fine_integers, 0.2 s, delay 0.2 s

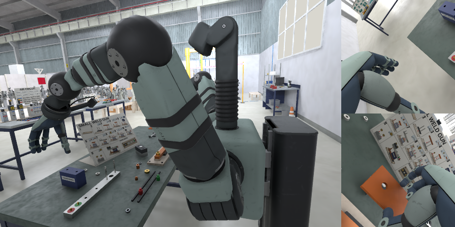R 515 -500 214, 0 1 -100, 100 6 0, 29, tips 14 11 92, 13 69 92, 6 38 53, -9 36 48. L 522 193 340, 0 0 -100, -100 0 0, 81, tips 13 10 103, 18 -89 104, 3 -89 105, -11 -90 102. Base. Camera 42 542 518, 32 -93 -19, -95 -31 -6
51545,-49965,21394,-21499,-22860,-83,2930,1378,1148,9169,1302,6896,9190,565,3780,5304,-907,3648,4763,52207,19276,33993,22210,-22209,-20,8060,1260,1029,10332,1776,-8899,10427,337,-8949,10526,-1057,-9013,10209,0,0,0

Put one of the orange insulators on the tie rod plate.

51183,-57313,20119,-21956,-22403,-103,1444,1178,2248,8869,1485,5651,8792,564,3782,5295,-907,3648,4663,52203,19242,33998,22212,-22208,-30,8060,1259,1028,10332,1776,-8899,10427,337,-8949,10526,-1057,-9013,10209,0,-1,0
